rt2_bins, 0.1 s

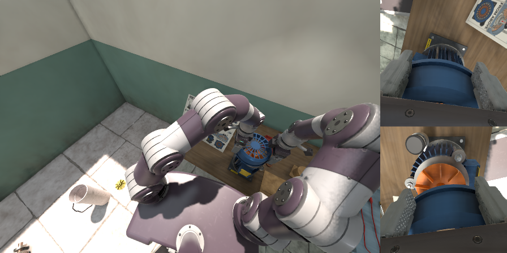R 368 -304 300, 1 0 -100, -100 8 -1, 81. L 381 -133 299, -1 1 -100, 100 -7 -1, 81. Base. Camera 11 18 914, 55 16 -82, 27 -96 0

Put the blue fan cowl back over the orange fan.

0 130 118 121 128 128 128 37 130 118 122 128 128 128 38 128 128 128
